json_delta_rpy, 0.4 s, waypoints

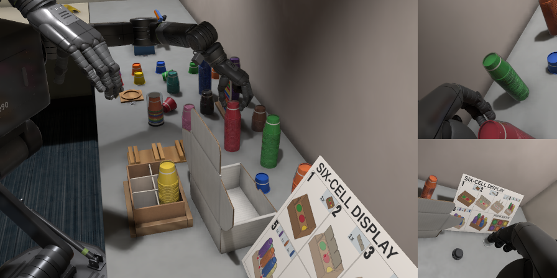R 464 -184 439, 0 0 -100, 100 0 0, 96, tips 15 -12 123, 21 106 124, 4 106 125, -13 107 122, -28 104 102. L 582 344 159, 1 0 -100, -100 -6 -1, 38, tips 15 -17 125, 24 -71 125, 6 -69 126, -10 -41 66, -22 -39 59. Base. Camera 887 -739 745, -28 80 -54, 94 34 0

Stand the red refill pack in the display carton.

{"right": {"position": {"x": 0.2, "y": 0.0, "z": -0.1}}, "left": {"position": {"x": -0.2, "y": 0.0, "z": 4.2}, "grip": 0.21, "thumb": {"thumb_x": 0.0, "thumb_y": -11.0, "thumb_z": -2.0}, "index": {"index_x": -1.0, "index_y": 5.0, "index_z": -1.0}, "middle": {"middle_x": 0.0, "middle_y": 4.7, "middle_z": -1.5}, "ring": {"ring_x": 0.0, "ring_y": 0.0, "ring_z": -3.0}, "little": {"little_x": 1.2, "little_y": -1.3, "little_z": -3.5}}, "base": {"forward": 0.0, "left": -0.1, "turn_left": 0.0}}
